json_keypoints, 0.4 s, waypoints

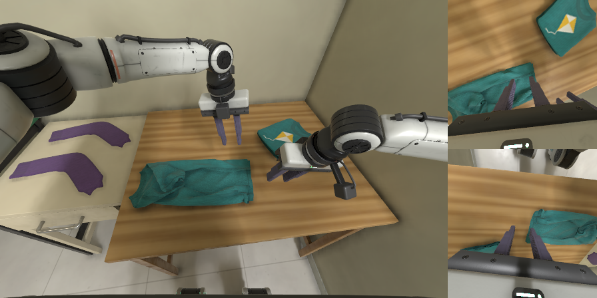R 411 -161 117, 25 18 -95, -6 98 17, 41. L 534 -26 146, -2 -17 -99, -12 -98 17, 39. Base. Head 0 49. Camera 148 0 542, 66 0 -75, 0 -100 0
{"right": {"points": [381.3, -182.2, 230.9, 413.3, -190.5, 111.7, 409.7, -131.0, 121.9]}, "left": {"points": [536.1, -5.1, 264.0, 530.3, -54.2, 150.8, 537.1, 3.1, 140.8]}, "base": [0.0, 0.0, 0.000], "head": [0.001, 0.851]}

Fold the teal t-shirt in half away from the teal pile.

{"right": {"points": [391.6, -157.9, 230.8, 423.9, -164.3, 111.5, 416.4, -105.1, 121.7]}, "left": {"points": [535.8, -2.3, 263.9, 530.2, -51.8, 150.7, 536.8, 6.1, 140.6]}, "base": [0.0, 0.0, -0.057]}
